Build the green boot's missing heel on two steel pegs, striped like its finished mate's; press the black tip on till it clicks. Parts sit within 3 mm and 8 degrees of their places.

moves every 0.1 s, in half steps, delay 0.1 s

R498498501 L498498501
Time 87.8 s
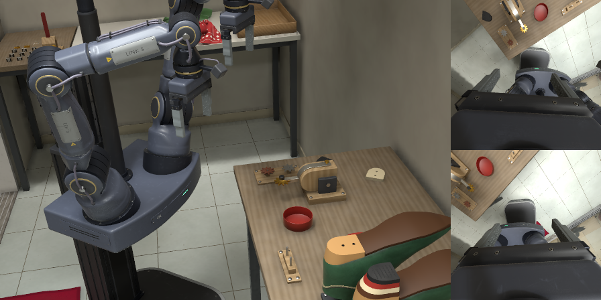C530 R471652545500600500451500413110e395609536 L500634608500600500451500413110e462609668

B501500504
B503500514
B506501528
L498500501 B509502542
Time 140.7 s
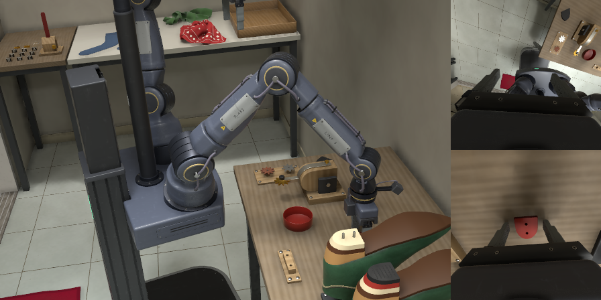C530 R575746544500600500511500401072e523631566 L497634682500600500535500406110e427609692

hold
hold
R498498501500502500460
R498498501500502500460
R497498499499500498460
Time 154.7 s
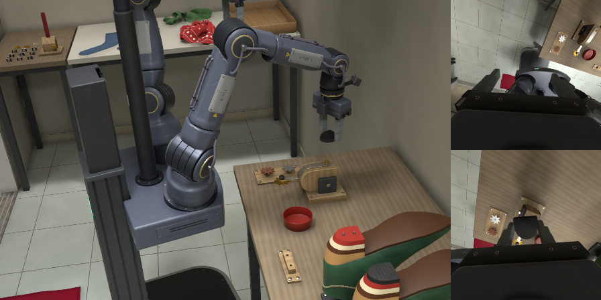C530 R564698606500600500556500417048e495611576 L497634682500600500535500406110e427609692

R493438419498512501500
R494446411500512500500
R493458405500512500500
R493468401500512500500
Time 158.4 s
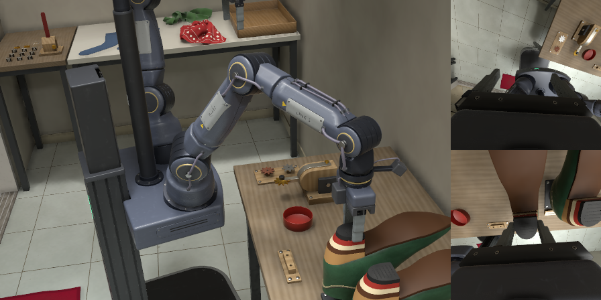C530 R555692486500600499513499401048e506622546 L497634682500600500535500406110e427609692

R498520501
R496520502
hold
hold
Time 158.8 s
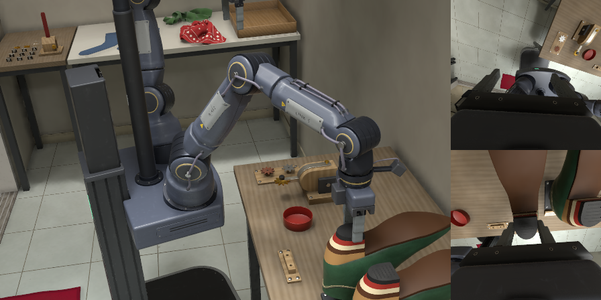C530 R555692486501600499513499401048e506621546 L497634682500600500535500406110e427609692

R496514502501498502500
R496508502
R496502502
R496496502
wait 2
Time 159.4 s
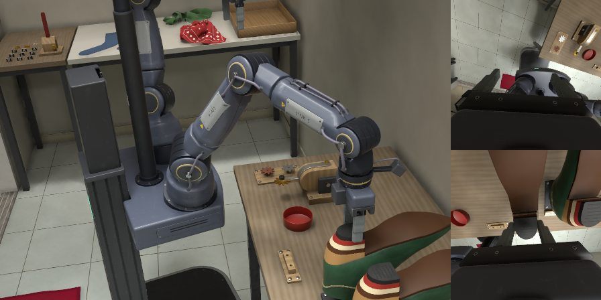C530 R555692486501600499513499401048e506621546 L497634682500600500535500406110e427609692

hold
R496494502501500502520
hold
hold
hold
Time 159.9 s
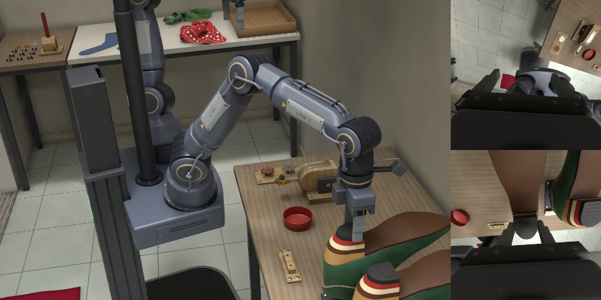C530 R555692486500600499513499401051e506621546 L497634682500600500535500406110e427609692

hold
hold
R496488502
R496468502
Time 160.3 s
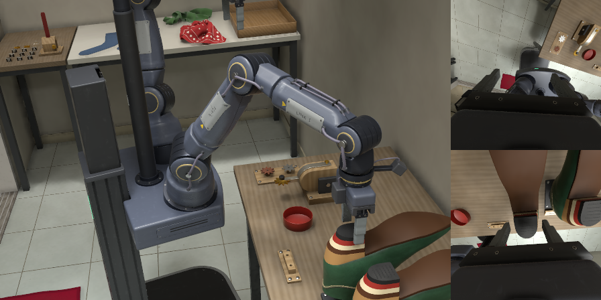C530 R555691486500600500513500401068e506621546 L497634682500600500534500406110e427609692

R494446501
R488432499
R476426496
R466426495
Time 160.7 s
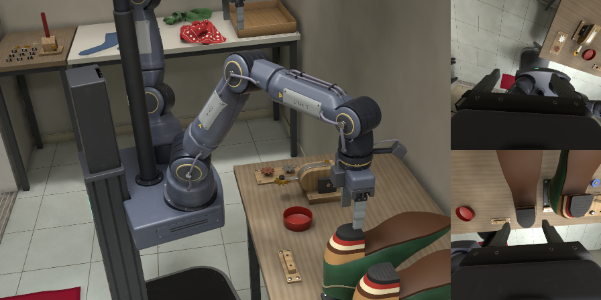C530 R553677485500600500513500401068e503619546 L497634682500600500535500406110e427609692

R466434495
R473452496
R481470498
hold
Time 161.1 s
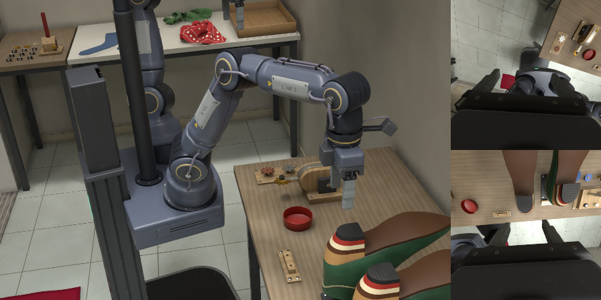C530 R547666485500600500513500401068e499618545 L497634682500600500535500406110e427609692

hold
hold
hold
hold
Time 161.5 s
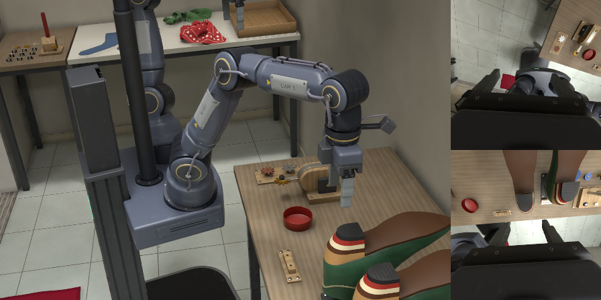C530 R547666485500600500513500401068e499618545 L497634682500600500535500406110e427609692

R496498502
hold
hold
R496498502
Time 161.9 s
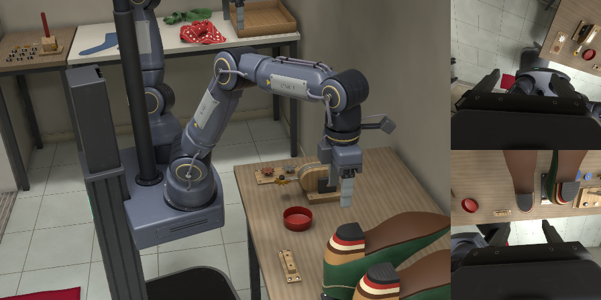C530 R547666485500600500513500401068e498617545 L497634682500600500535500406110e427609692

done
